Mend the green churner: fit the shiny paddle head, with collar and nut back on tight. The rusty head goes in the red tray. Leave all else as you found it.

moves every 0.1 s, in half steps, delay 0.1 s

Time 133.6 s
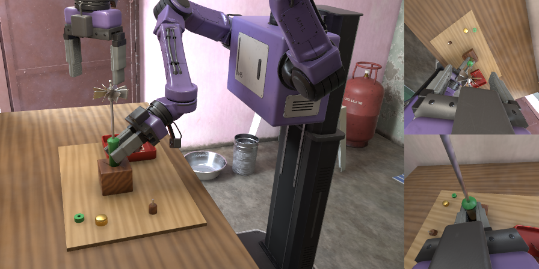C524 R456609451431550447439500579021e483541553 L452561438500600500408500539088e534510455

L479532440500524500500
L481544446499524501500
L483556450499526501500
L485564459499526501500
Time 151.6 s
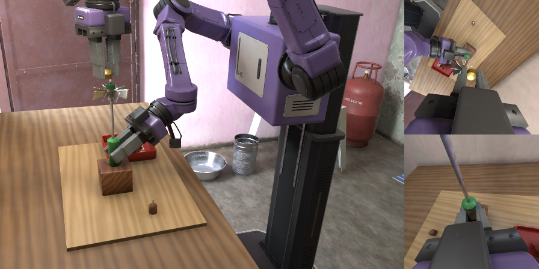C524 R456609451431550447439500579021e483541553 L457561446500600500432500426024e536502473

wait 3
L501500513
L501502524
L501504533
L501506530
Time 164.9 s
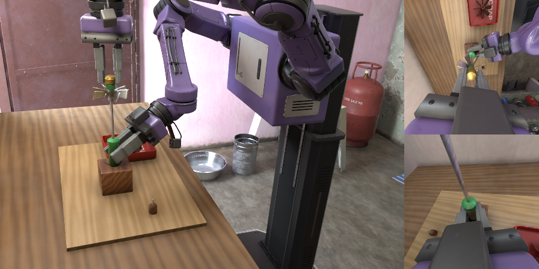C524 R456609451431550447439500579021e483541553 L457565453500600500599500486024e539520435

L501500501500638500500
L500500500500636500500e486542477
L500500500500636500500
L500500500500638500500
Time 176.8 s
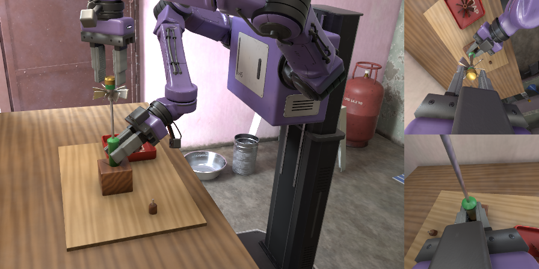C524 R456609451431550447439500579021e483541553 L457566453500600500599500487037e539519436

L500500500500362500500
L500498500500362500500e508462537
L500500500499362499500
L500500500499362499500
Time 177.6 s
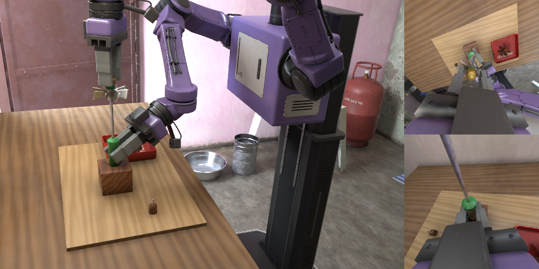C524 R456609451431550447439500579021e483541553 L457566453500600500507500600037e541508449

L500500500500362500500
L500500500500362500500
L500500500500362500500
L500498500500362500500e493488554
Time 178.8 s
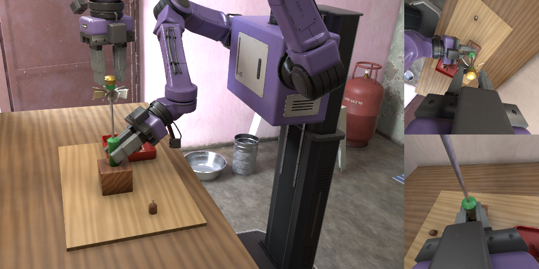C524 R456609451431550447439500579021e483541553 L457566453500600501433500426037e537502478

hold
hold
L501500501499502499463
hold
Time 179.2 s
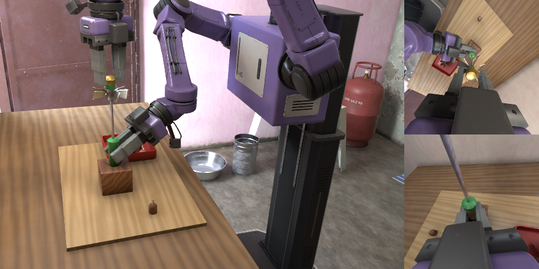C524 R456609451431550447439500579021e483541553 L457566453500600500435500424028e537502478

hold
L500500500500500500500
L500500500500514500500
L500500500500538500500
L500500500500572500500e511496468
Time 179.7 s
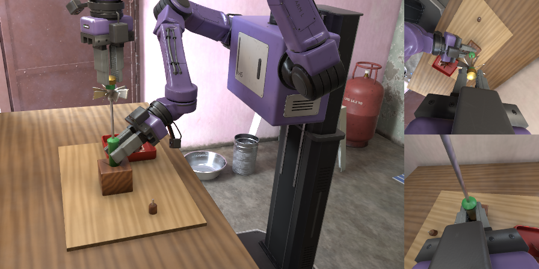C524 R456609451431550447439500579021e483541553 L457566453500600500433500426024e537502478

L501500499500602500500
L501500499500622500500
L501500499500630500500
L500500500501634499500
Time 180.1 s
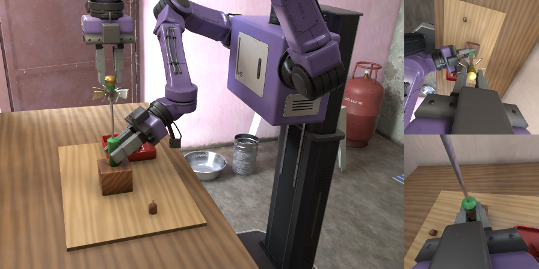C524 R456609451431550447439500579021e483541553 L457566453500600499402500483024e539501469

L499500501501634499500
L500500500501634499500e508514439
L500500500501634499500
L501500499501634499500
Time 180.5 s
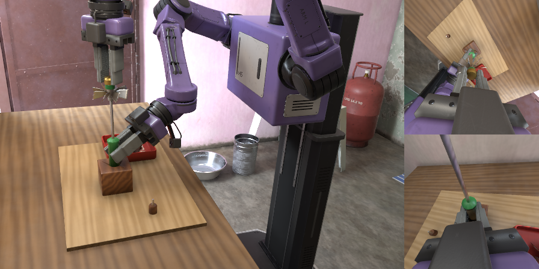C524 R456609451432550447439500579021e483541553 L457566453500600499415501553024e540502462

L500500500501634499500
L501500501500632500500e504526444
L501500501500632500500
L501500501500634500500
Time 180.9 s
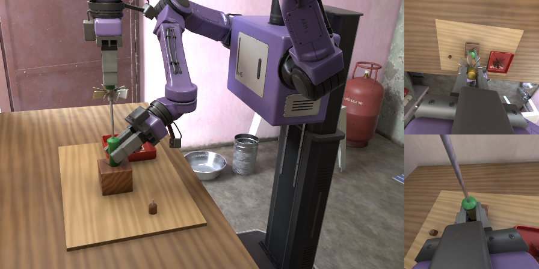C524 R456609451432550447439500579021e483541553 L457566453500600499493501600024e541508449

L500500500501634499500
L500500500501634499500e494536453
L499500501500634500500
L501500501500634500500
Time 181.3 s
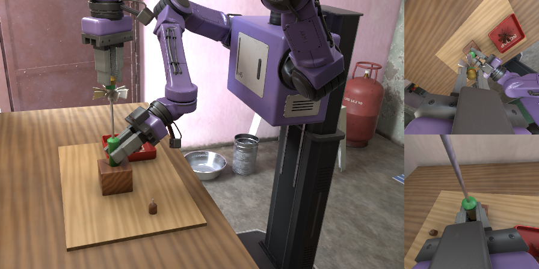C524 R456609451431550447439500579021e483541553 L457566453500600500562500579024e541512443

L501500501500634500500
L501500501501634499500e491540464
L500500500501634499500
L500500500501632499500
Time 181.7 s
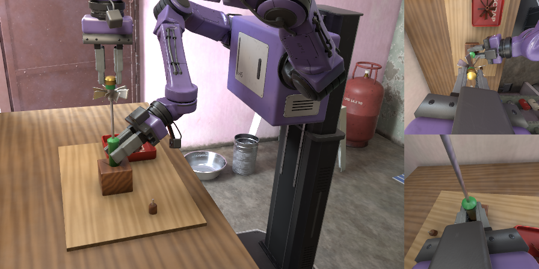C524 R456609451431550447439500579021e483541553 L457566453500600499600500506024e539518436

L500500500500632500500
L501500501500634500500e486542477
L501500501500634500500
L501500501500622500500
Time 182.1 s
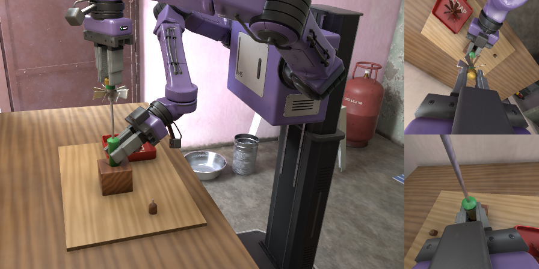C524 R456609451431550447439500579021e483541553 L457566453500600500564500423024e537528431

L500500500500598500500
L501500501500578500500
L501500501500570500500
L501500501499568499500e489524494
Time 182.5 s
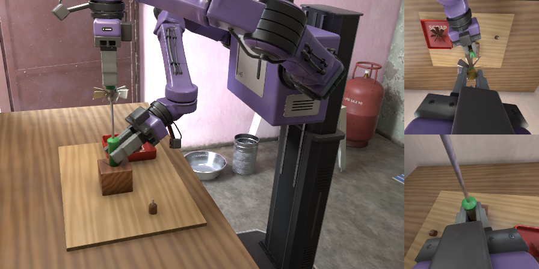C524 R456609451431550447439500579021e483541553 L457566453500600500514500401024e536531429

L500500500499568499500
L500500500500568500500
L500500500500568500500
L500500500500568500500
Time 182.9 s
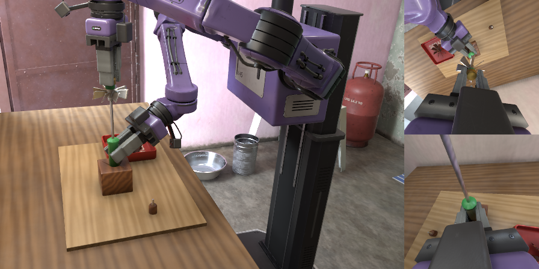C524 R456609451431550448439500580021e483541553 L457566453500600500472500404024e534535428

L500500500500568500500
L499500501501568499500
L500500503500568500500
L501500501500556500500
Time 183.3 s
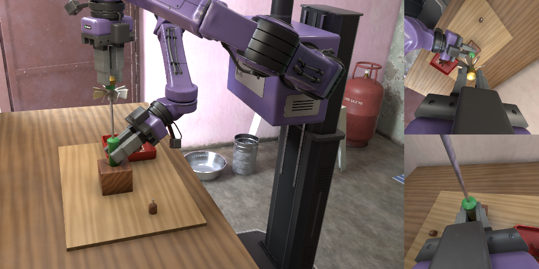C524 R456609451431550448439500580021e483541553 L457566453500600500436500423024e533538427

L501500501500534500500e494516497
hold
hold
L499500501500502500500
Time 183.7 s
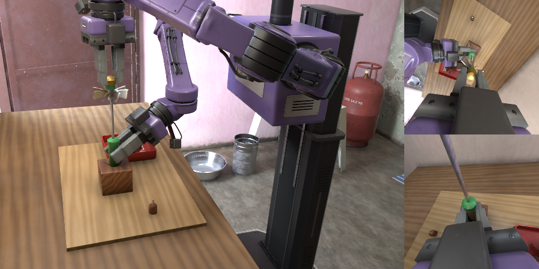C524 R456609451431550448440500580021e483541553 L457566453500600500419500441024e532540427

hold
R500500500500498500539 L500500500500502500530
hold
hold
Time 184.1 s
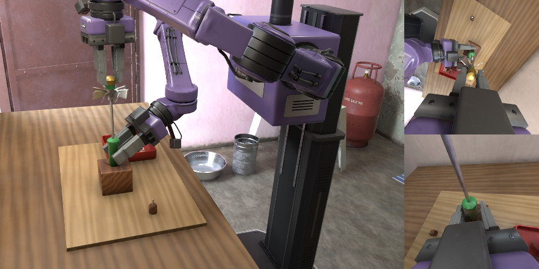C524 R456609451431550447439500579054e483541553 L457566453500600500419500442041e532540427

hold
R504496504 L500494500
R513490510 L500482500
R524482519 L504472499
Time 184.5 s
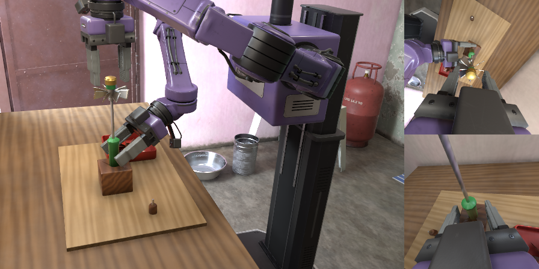C524 R456609452431550447439500579060e482541553 L457566453500600500419500442054e532540427

R535474528 L510470493
R537470533 L522478485
R533472535 L536488468
R522476537 L555496450
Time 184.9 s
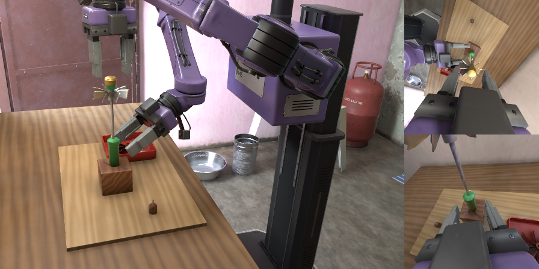C524 R462604458432550447439500579060e483534557 L461561450500600500419500442054e535537426

R513478540 L572500434
R502480545 L587500423
R493482551 L597498416
R482482559 L594498419
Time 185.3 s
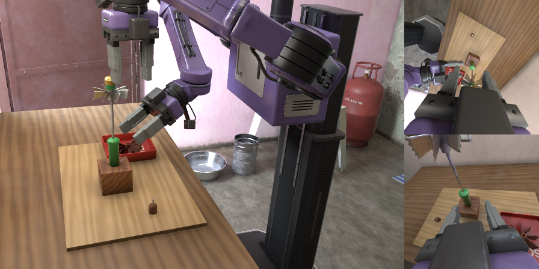C524 R464600464432550447439500579060e483529561 L473561439499600500419499442054e545539419

R477482566 L581500428
R476484562e483482558 L562500446
R481488549e486488549 L543500461
R488492531 L526500478
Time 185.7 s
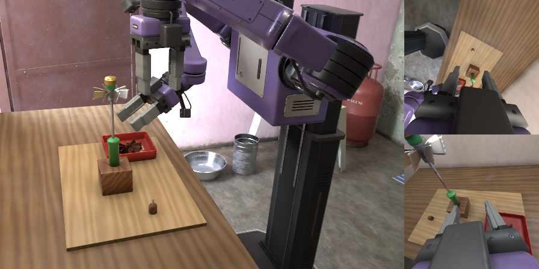C524 R460597476432550447439500579060e479524574 L488561426499600500419500442054e562542413

R495496515 L512500489
L504500496
R499500501
hold
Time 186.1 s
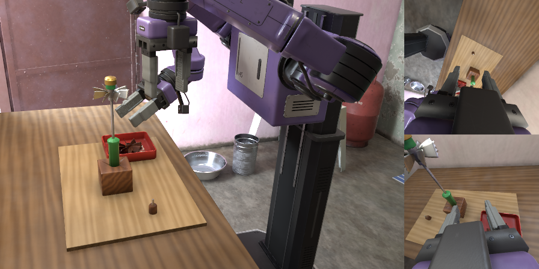C524 R459597478431550447439500579060e479524576 L489561424500600500419500442054e564543412

hold
hold
hold
hold
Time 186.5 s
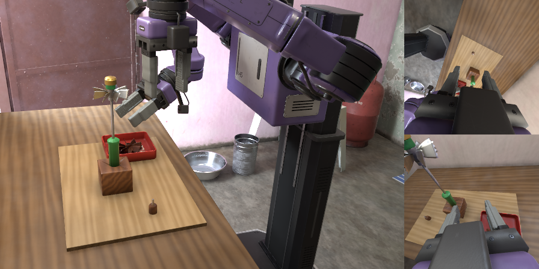C524 R459597478431550447439500579060e479524576 L489561425500600500419500442054e564543413

hold
hold
hold
hold
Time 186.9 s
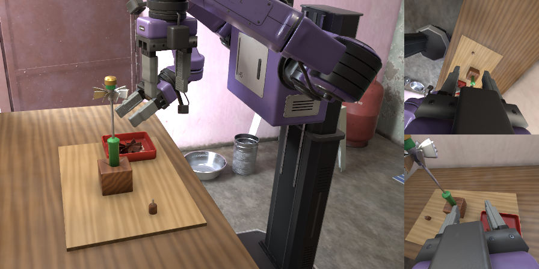C524 R459597478431550447439500579060e479524576 L489561425500600500419500442054e564543413

done
